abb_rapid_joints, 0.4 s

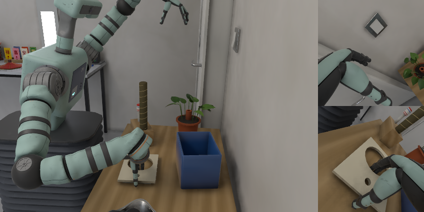R joints 18 60 1 109 128 -104 -31, 413 -319 17, 0 0 -100, 4 100 0, 73, tips 13 -3 105, 18 82 106, 3 82 106. L joints 148 55 -85 80 138 -113 94, 527 80 488, 0 0 -100, -100 0 0, 81, tips 13 10 103, 18 -89 104, 3 -90 105. Torso joints 153. Base. Camera 504 -1103 569, -3 93 -36, 100 3 1
T_ROB_R: MoveAbsJ [17.7,60.3,0.6,109.3,128.1,-104.3,-30.6], vmax, fine, tool0;
T_ROB_R: g_MoveTo 72.8;
T_ROB_R: Set_thumb [12.8,-3.4,104.6];
T_ROB_R: Set_index [17.5,82.1,105.8];
T_ROB_R: Set_middle [3.0,81.9,105.5];
T_ROB_L: MoveAbsJ [148.4,54.6,-84.8,79.7,137.7,-112.6,93.8], vmax, fine, tool0;
T_ROB_L: g_MoveTo 80.6;
T_ROB_L: Set_thumb [12.7,10.3,103.3];
T_ROB_L: Set_index [17.8,-89.0,104.3];
T_ROB_L: Set_middle [3.4,-89.5,105.3];
Set_torso [153.1];
Set_base [0.0,0.0,0.0];

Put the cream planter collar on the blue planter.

T_ROB_R: g_MoveTo 60.6;
T_ROB_R: Set_thumb [13.0,3.9,104.6];
T_ROB_R: Set_index [17.5,77.7,105.9];
T_ROB_R: Set_middle [3.1,74.5,105.5];
Set_base [-0.1,0.2,0.0];
